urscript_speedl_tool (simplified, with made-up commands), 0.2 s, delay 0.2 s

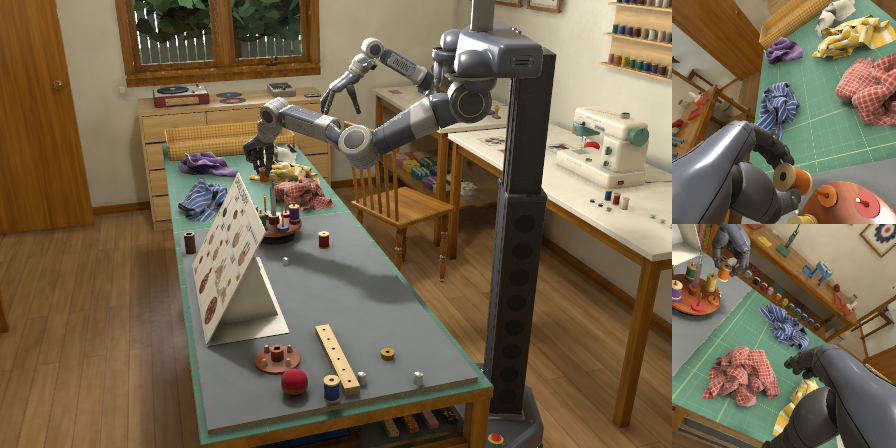R 12 523 2206, 0 100 0, -98 0 -19, 96, tips 15 -12 123, 21 106 124, 4 106 125, -13 107 122, -28 104 102. L -232 633 1907, 0 100 0, 58 0 -81, 24, tips 15 -28 124, 24 -67 125, 7 -66 125, -10 -43 56, -22 -42 51. Base. Camera 841, -1 39 92, 100 2 0

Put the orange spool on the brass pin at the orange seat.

right: speedl(in_tool([0.000, 0.000, 0.000, 0.00, 0.00, 0.00]), a=5)
right: rq_move(0)
right: set_thumb([0.000, 0.000, 0.000])
right: set_index([0.000, 0.000, 0.000])
right: set_middle([0.000, 0.000, 0.000])
right: set_ring([0.000, 0.000, 0.000])
right: set_little([0.000, 0.000, 0.000])
left: speedl(in_tool([-0.006, 0.010, 0.082, 0.02, -0.10, 0.00]), a=5)
left: rq_move(230)
left: set_thumb([0.000, 0.000, 0.000])
left: set_index([0.000, 0.000, 0.000])
left: set_middle([0.000, 0.000, 0.000])
left: set_ring([0.000, 0.000, 0.000])
left: set_little([0.000, 0.000, 0.000])
set_base([0.000, 0.000, 0.00])
